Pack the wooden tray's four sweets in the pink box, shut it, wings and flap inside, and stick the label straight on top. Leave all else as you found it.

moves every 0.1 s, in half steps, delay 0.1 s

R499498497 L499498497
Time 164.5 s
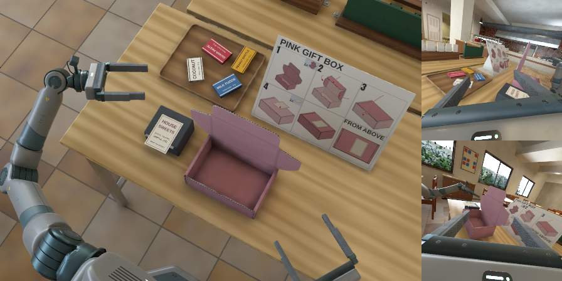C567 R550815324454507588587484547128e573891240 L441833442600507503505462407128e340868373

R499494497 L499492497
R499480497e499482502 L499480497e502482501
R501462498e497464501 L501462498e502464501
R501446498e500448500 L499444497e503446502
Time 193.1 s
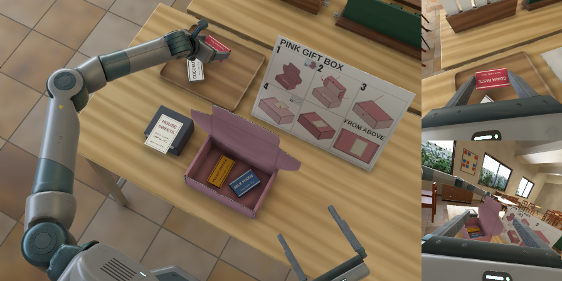C567 R550796324454507588587484547128e573871240 L494855489541576550577500436094e393794412

L457416397497502501500
L455422393
L454426390497502501500
L453428387
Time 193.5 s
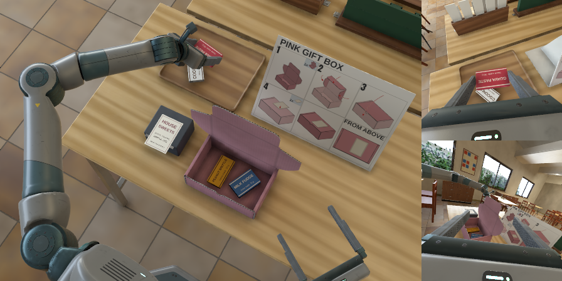C567 R550796324454507588587484547128e573872240 L486839471542577549576500435094e375784409

L455428388e441464481
L456428387497502501500e446460480
L459428386e449460479
L459428386499502502500e458464480
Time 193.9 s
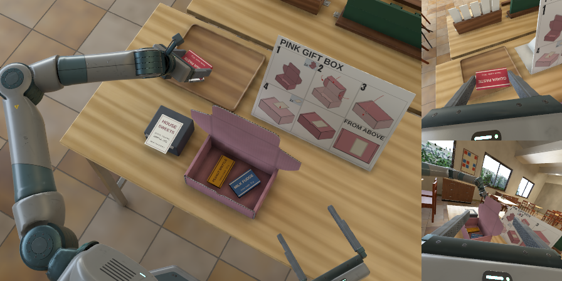C567 R550796324454507588587484547128e573871240 L479828454542577549576500435094e367779407

L463428384499502502500e464466482
L468430382e475462484
L479436377498502503500e490458489
L491446373495504504500e509454494
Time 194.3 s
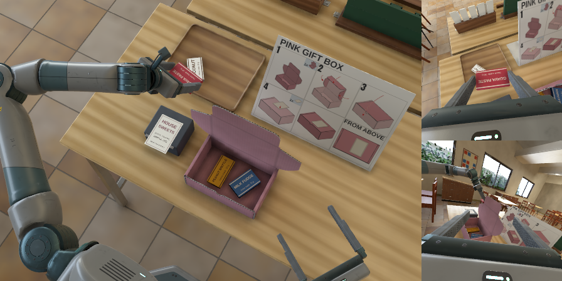C567 R550796324454507588587484547128e573871240 L473816435542577548575500434094e360773403

L510462369493504507500e536450504
L527476368492504509500
L547496371491506511500
L562512376491506511500
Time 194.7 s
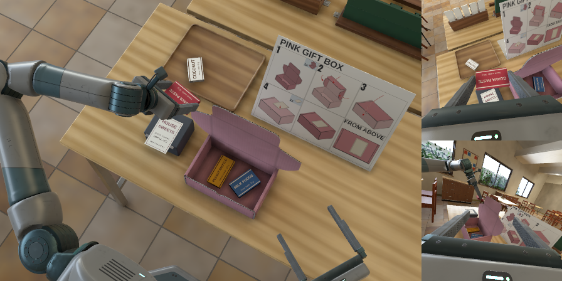C567 R550796324454507588587484547128e573871240 L473809414541579546574500433094e364765403

L574528384491506511500e628464522
L581540392492506509500e637476519
L581554402494508506500e635492515
L584566413497510501500e629514514
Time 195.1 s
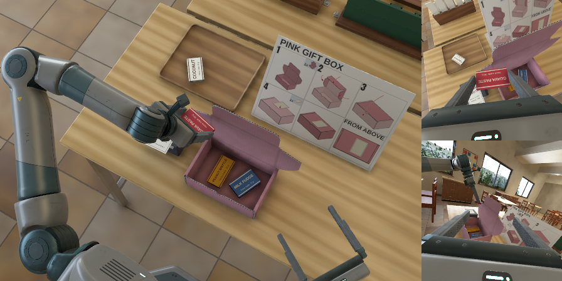C567 R550796324454507588587484547128e573871240 L485813394537584540572501431094e385758406

L581578428502512497500e620534513
L581588440504514493500e612554510
L577598454508514488500e599574509
L573606464509514487500e585588509
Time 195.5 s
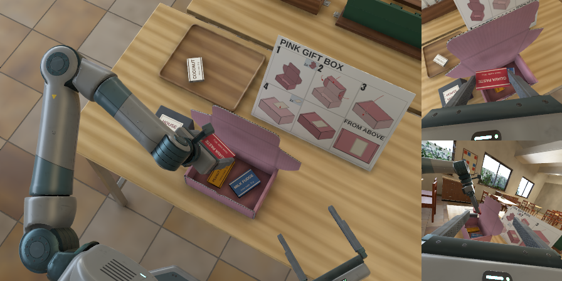C567 R550796324454507588587484547128e573871240 L499826381540584538568502426094e406762408

L563612472509514487500e568600508
L554618475508512488500e559606504
L540620483506508490500e543610504
Re499500502 L526616488504506493500e529604499
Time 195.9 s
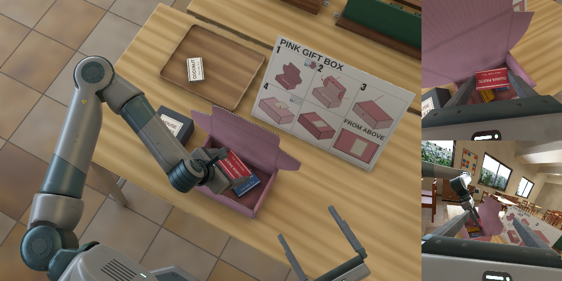C567 R550796324454507588587484547128e573871240 L511845376548579539562501421094e420778409

L513592494e514580500
L504566498e502558501
L498536499e497536501
Le497514501
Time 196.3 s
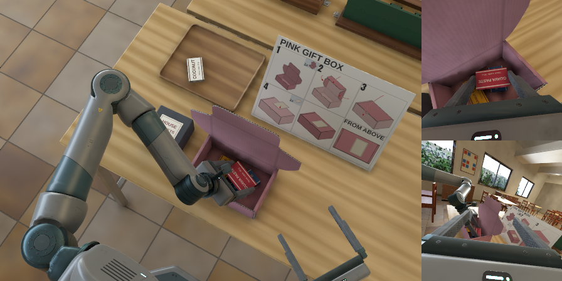C567 R550796324454507588587484547128e573871240 L515862374551577539560501420094e425792409

hold
hold
hold
L498498499501500498511
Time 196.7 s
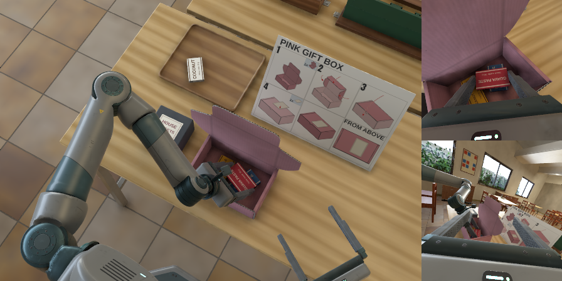C567 R550796324454507588587484547128e572871240 L515864374551577539560501420094e424794409

hold
hold
hold
L497496498
L497476498
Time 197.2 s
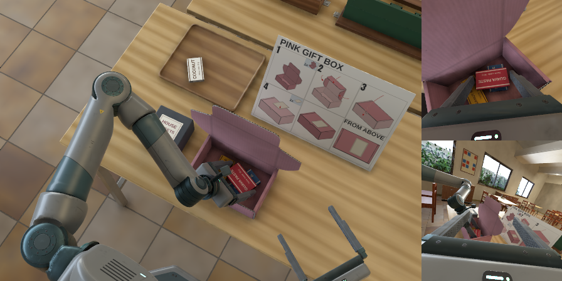C567 R550796324454507588587484547128e572871240 L515864374552576539560500420105e425794409

L495448497
L492416490e497436501
L487394482e499416497
L487382475e502406494
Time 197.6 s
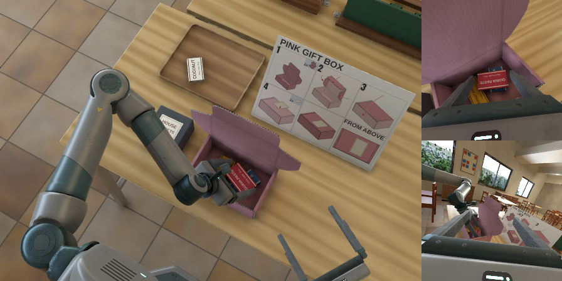C567 R550796324454507588587484547128e572871240 L515857374552576539560500420105e424790409

L486384474e498408492
L487402480e496422491
L489428484
L492458490
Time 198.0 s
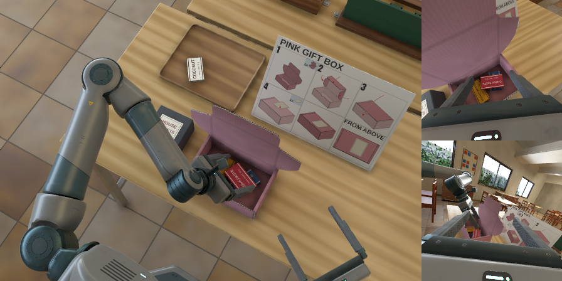C567 R550796324454507588587484547128e573871240 L513838370552576539560500420105e424774408

L496480495
hold
hold
hold
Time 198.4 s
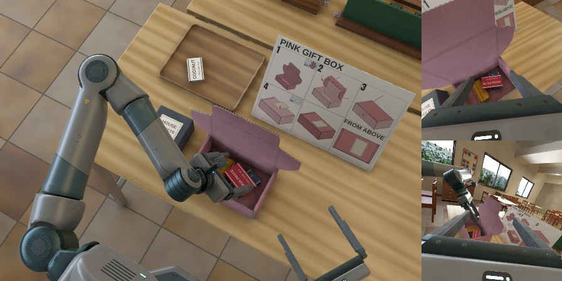C567 R550796324454507588587484547128e573871240 L512833369552576539560501420105e424770407

hold
L481486519495494504461
L464476541493490507500
L442460565491482511500e415470510
L424454578488480511500e397466505
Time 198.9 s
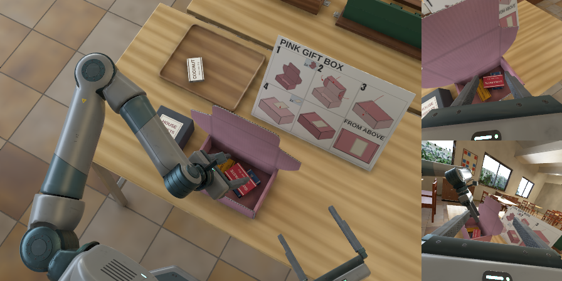C567 R551796324454507588587484547128e573871240 L510831372549578539562500421066e421769408

L415448585488476507500e382468503
L411446588491478504500e372476499
L406448587496478500500
L405448586498478496500
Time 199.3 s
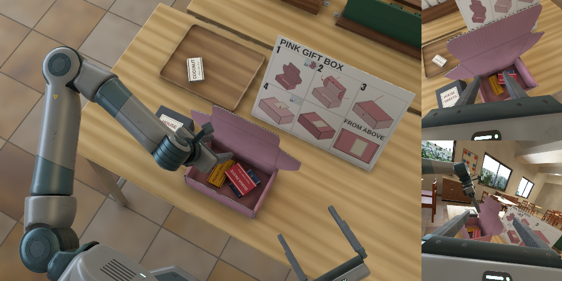C567 R550796324454507588587484547128e573871240 L497823386540583539571499430066e401763409

L405450586500478493500
L405454589501478491500e373510480
L412464598503476492500e385514479
L421474609504472493500e406518480
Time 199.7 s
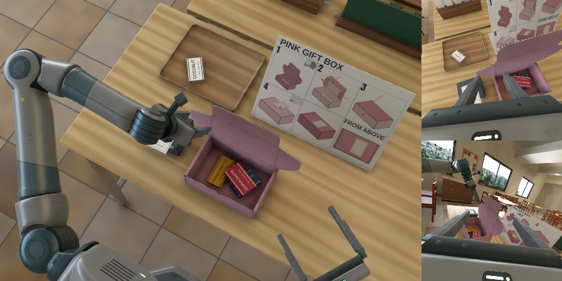C567 R550796324454507588587484547128e573871240 L481815401538582543579495439066e378764407

L439494618505468496500e441524488
L458514625507466497500e476526497
L480534627507464500500e509526508
L496546625506462502500
